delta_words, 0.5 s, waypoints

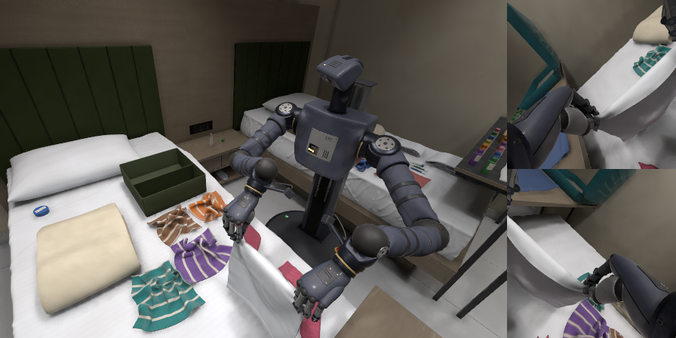R -5 578 483, -11 98 -14, -61 -17 -77, 0, tips 18 39 125, 22 53 126, 8 51 126, -12 47 122, -28 49 109. L 158 579 293, -15 99 -8, 87 17 47, 0, tips 17 -38 125, 22 -53 126, 5 -52 126, -12 -47 122, -28 -49 109. Base. Camera 1437, 4 56 83, 100 -7 0

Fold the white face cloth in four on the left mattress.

R up 6 away 1 tipaway 0t504543475i496473486m496487493r500501500l500500500 L left 1 up 5 away 1 cw 1t505457475i496527487m500512493r500499500l500500500 B500500500
